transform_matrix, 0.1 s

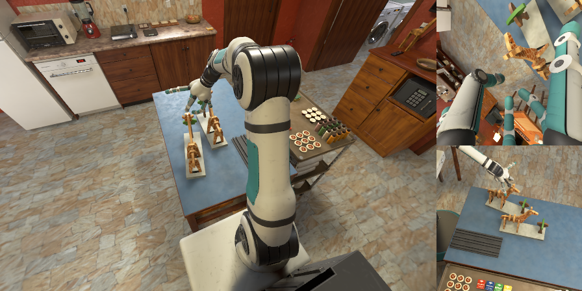R 672 2 395, 23 47 -85, -96 23 -14, 37, tips 0 -27 146, 111 -36 131, 15 21 146, -16 21 146, -113 -36 129. Base. Camera 13 155 929, 57 -26 -78, -41 -91 0
matrix: -0.132 -0.963 0.234 0.672 -0.850 0.231 0.473 0.002 -0.510 -0.136 -0.849 0.395; gripper: 0.037; thumb: 0.000 -0.027 0.146; index: 0.111 -0.036 0.131; middle: 0.015 0.021 0.146; ring: -0.016 0.021 0.146; little: -0.113 -0.036 0.129
base: 0.000 0.000 0.000

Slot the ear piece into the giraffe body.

matrix: -0.070 -0.945 0.318 0.630 -0.848 0.224 0.480 0.004 -0.525 -0.236 -0.818 0.413; gripper: 0.040; thumb: 0.000 -0.028 0.146; index: 0.113 -0.037 0.128; middle: 0.017 0.023 0.146; ring: -0.017 0.022 0.146; little: -0.112 -0.036 0.130
